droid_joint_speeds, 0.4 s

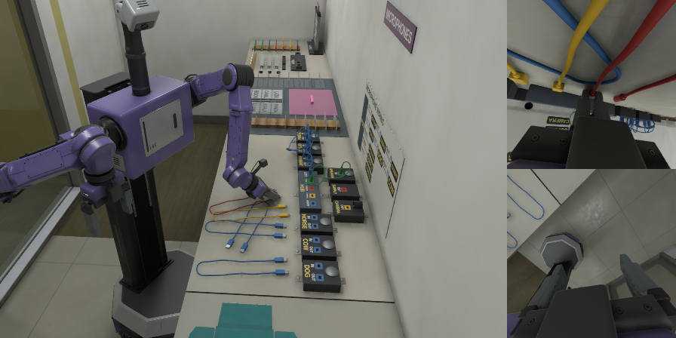R joints 80 97 128 120 -14 -148 86, 346 -429 290, 0 0 -100, 0 -100 0, 94. L joints 122 -10 25 110 -74 -74 3, 476 195 21, 42 62 -66, -83 56 0, 10. Torso joints 725. Base. Camera 1071 -911 951, -44 71 -54, 85 53 0

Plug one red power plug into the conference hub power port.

[0.00, 0.00, -0.01, 0.00, -0.01, 0.01, -0.01, 0.00, 0.22, 0.25, -0.06, 0.09, -0.07, 0.08, -0.23, 1.00, 0.002, 0.000, 0.000, 0.000]
